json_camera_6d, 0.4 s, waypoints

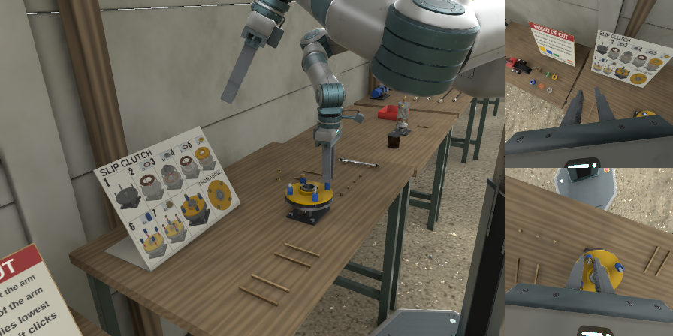R 238 28 1196, 5 92 38, -44 37 -82, 22. L -47 -152 780, -43 82 38, 7 -39 92, 28. Base. Camera 628, -5 -92 -39
{"right": {"position": [0.238, 0.028, 1.196], "rotation": [0.895, 0.128, -0.427, -0.443, 0.366, -0.818], "gripper": 0.022}, "left": {"position": [-0.047, -0.152, 0.780], "rotation": [-0.899, -0.424, -0.107, 0.075, -0.389, 0.918], "gripper": 0.028}, "base": [0.000, 0.000, 0.000]}

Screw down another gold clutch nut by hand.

{"right": {"position": [0.238, 0.027, 1.196], "rotation": [0.859, -0.235, 0.455, 0.509, 0.307, -0.804], "gripper": 0.022}, "left": {"position": [-0.047, -0.152, 0.780], "rotation": [-0.899, -0.425, -0.107, 0.075, -0.389, 0.918], "gripper": 0.028}, "base": [0.000, 0.000, 0.000]}
